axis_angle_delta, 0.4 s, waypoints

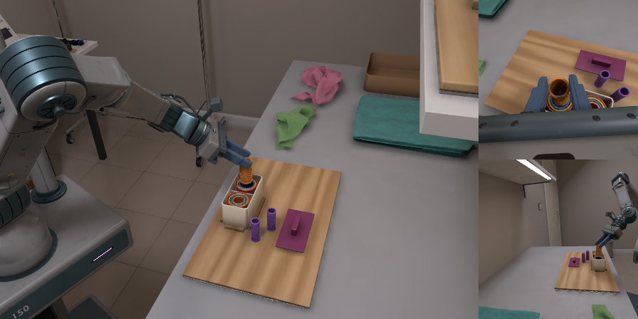R 323 472 153, 55 56 -63, 71 -70 0, 30. Camera 877 -156 761, -55 60 -59, 76 65 -4

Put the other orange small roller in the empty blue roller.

position: -0.1 0.1 -2.0; rotation: -0.03 0.14 -0.99 0.2; gripper: 2.4
